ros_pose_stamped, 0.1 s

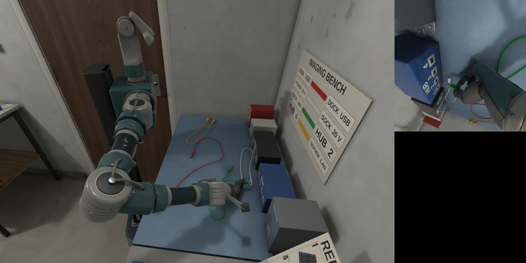R 443 -317 864, 71 70 -8, -2 -9 -100, 2, tips 18 34 124, 16 56 126, 7 45 63, -10 43 56, -22 42 51. Base. Camera 197 -812 1509, 10 80 -59, 99 -13 -1
pose: {position: {x: 0.4429, y: -0.3166, z: 0.8643}, orientation: {x: -0.683, y: 0.268, z: -0.276, w: 0.621}}
gripper: {position: 0.0015}
thumb: {thumb_x: 0.0176, thumb_y: 0.0341, thumb_z: 0.1242}
index: {index_x: 0.0159, index_y: 0.0564, index_z: 0.1256}
middle: {middle_x: 0.0066, middle_y: 0.0448, middle_z: 0.0626}
ring: {ring_x: -0.0099, ring_y: 0.0432, ring_z: 0.0558}
little: {little_x: -0.0220, little_y: 0.0420, little_z: 0.0511}
base: {forward: 0.0000, left: 0.0000, turn_left: 0.000}

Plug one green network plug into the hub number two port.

pose: {position: {x: 0.4585, y: -0.3178, z: 0.8615}, orientation: {x: -0.684, y: 0.263, z: -0.282, w: 0.619}}
gripper: {position: 0.0000}
thumb: {thumb_x: 0.0180, thumb_y: 0.0430, thumb_z: 0.1217}
index: {index_x: 0.0170, index_y: 0.0469, index_z: 0.1225}
middle: {middle_x: 0.0065, middle_y: 0.0448, middle_z: 0.0626}
ring: {ring_x: -0.0100, ring_y: 0.0433, ring_z: 0.0558}
little: {little_x: -0.0216, little_y: 0.0421, little_z: 0.0512}
